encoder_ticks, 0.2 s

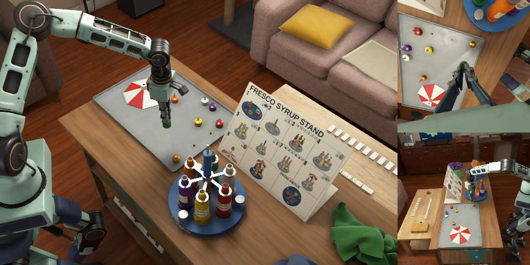R joints -67 55 -64 98 55 65 17, 498 216 182, 0 0 -100, -51 -86 0, 7. Torso joints 363. Base. Camera 376 -715 1184, 16 63 -76, 97 -26 -1
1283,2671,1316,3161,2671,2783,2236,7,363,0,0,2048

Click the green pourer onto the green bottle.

1349,2656,1311,3136,2643,2801,2116,0,364,0,0,2048
